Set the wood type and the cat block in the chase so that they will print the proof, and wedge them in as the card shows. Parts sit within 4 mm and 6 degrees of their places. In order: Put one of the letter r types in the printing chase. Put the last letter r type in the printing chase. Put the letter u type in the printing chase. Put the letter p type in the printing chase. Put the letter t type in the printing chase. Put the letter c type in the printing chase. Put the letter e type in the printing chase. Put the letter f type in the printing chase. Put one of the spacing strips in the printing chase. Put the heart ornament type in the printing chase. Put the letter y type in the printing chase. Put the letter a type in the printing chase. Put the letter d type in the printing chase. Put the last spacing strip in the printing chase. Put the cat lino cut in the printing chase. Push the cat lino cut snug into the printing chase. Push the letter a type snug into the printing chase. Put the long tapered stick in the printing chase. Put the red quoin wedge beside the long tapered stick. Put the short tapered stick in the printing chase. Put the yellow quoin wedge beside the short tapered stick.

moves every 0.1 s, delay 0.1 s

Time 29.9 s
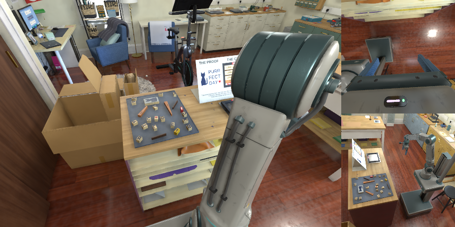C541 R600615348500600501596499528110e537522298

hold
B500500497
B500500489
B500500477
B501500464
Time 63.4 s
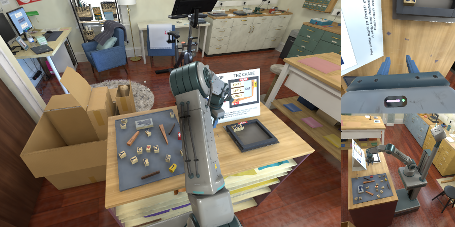C541 R556657407500600500541500409044e513554345

R435499495500495501500
R435500496500494501500
R436500496500495500500
R435500497499495500500
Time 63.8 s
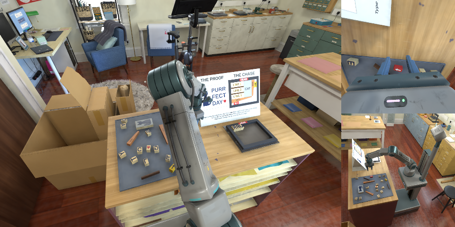C541 R529657405500600500548500412044e500550338

R435500499499495500500
R435500500500494500500e470506488
R435502500500495500500e470509489
R435503501500496500500e472511491
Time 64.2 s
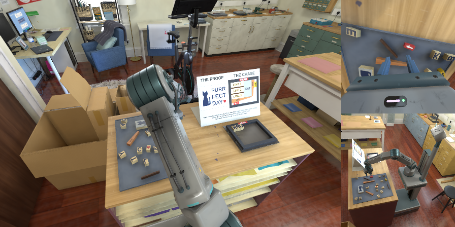C541 R502657405500600500554500416044e488551332

R440504502500497500500e475513494
R446505502500497501500e478514495
R459506501e484512497
R472506501
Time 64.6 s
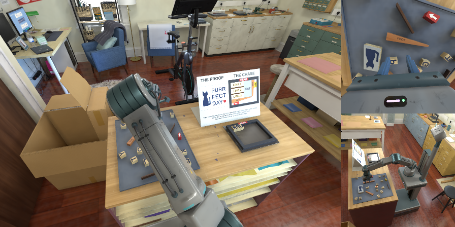C541 R477659405500600500558500419044e477557329

R487503501
R496501500
hold
hold
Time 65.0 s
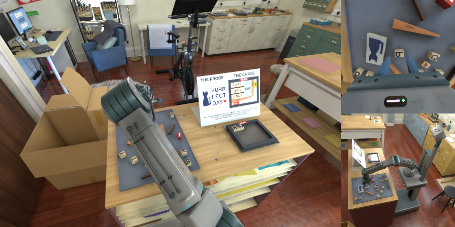C541 R470660406500600500559500419044e474559329

hold
R502511499
R503522498
R503524498500501499500
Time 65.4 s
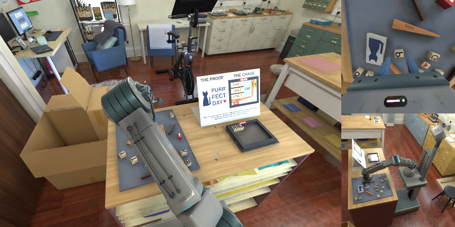C541 R470662406500600500559500419044e474560330

R501517499
R500509500
R500505500500500501460
R500502500500500501460
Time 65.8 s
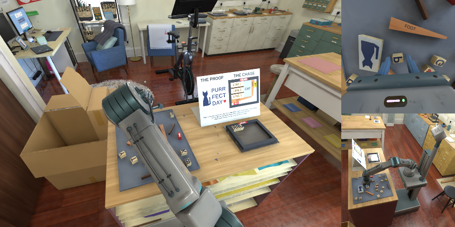C541 R471669405501600500558500419044e473563331

R500500500500500500470
hold
hold
R500495500
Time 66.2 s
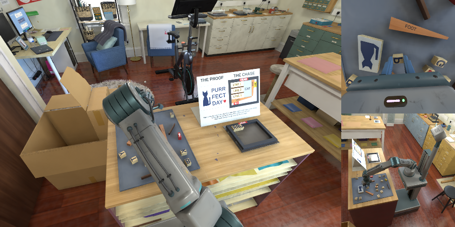C541 R471670405500600500558500419029e473563332

R500490500
R500482500
R502477500
R509477500
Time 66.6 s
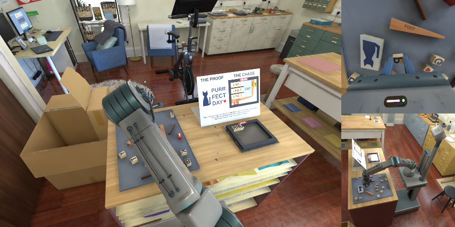C541 R471666405500600500558500419029e474561331

R520482499500501500500
R536487500500503500500
R550490499500504500500
R561494500500505500500
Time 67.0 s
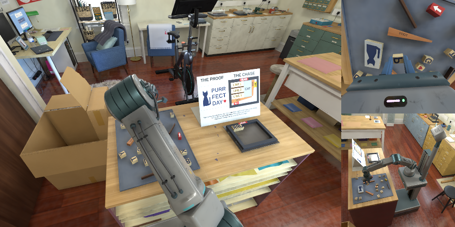C541 R478658405500600500557500418029e478555329

R566497500499505500500e525491509
R568500500499505500500e525494511
R567500500500505500500
R568500501500505500500
